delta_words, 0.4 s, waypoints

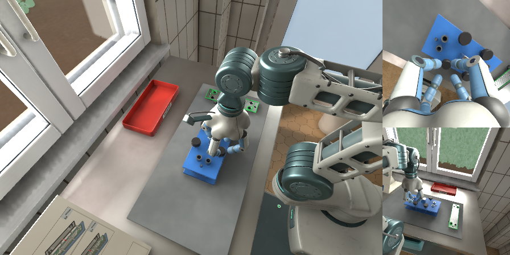R 83 520 314, 0 100 0, 59 0 81, 37, tips 0 -28 157, 28 0 158, 0 28 158, -28 0 157. Base. Camera 1570, -1 81 59, 100 2 0

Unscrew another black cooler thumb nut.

R left 1 down 28 near 1 tipaway 0 open 1t500500500i500500500m500500500r500500501 B500500500
